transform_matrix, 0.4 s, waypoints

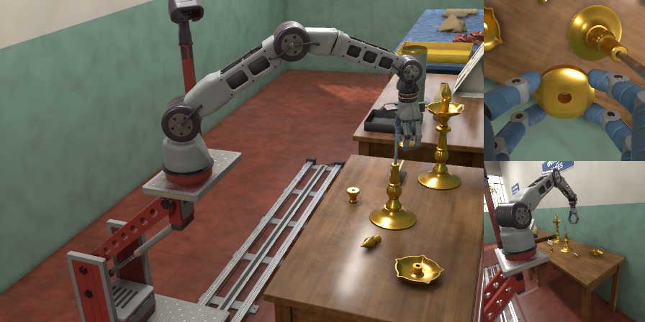R 870 302 1085, 4 2 -100, -47 88 0, 41, tips 19 -29 147, 18 29 147, -18 27 147, -18 -26 147. Base. Camera 1136 -1491 1844, -40 82 -41, 91 41 -7
matrix: -0.882 -0.469 0.043 0.870 -0.468 0.883 0.021 0.302 -0.048 -0.001 -0.999 1.085; gripper: 0.041; thumb: 0.019 -0.029 0.147; index: 0.018 0.029 0.147; middle: -0.018 0.027 0.147; ring: -0.018 -0.026 0.147
base: 0.000 0.000 0.000

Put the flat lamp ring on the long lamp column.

matrix: -0.851 -0.523 0.041 0.827 -0.522 0.852 0.022 0.374 -0.046 -0.002 -0.999 1.121; gripper: 0.027; thumb: 0.018 -0.015 0.143; index: 0.018 0.010 0.142; middle: -0.018 0.008 0.141; ring: -0.018 -0.009 0.142
